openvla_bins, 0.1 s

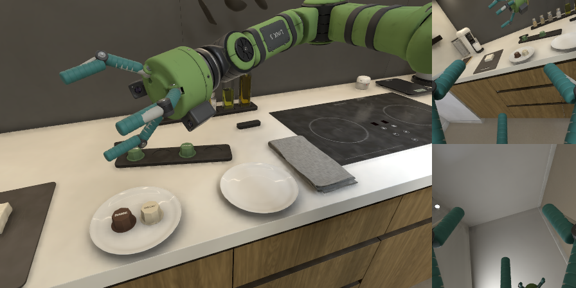R -130 -21 268, -66 50 -56, -12 66 74, 102. L 115 184 -12, -56 -34 76, 82 -35 45, 102. Camera 448, -2 -86 -51

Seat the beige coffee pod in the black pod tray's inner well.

121 135 140 131 136 141 255 128 128 128 128 128 128 255
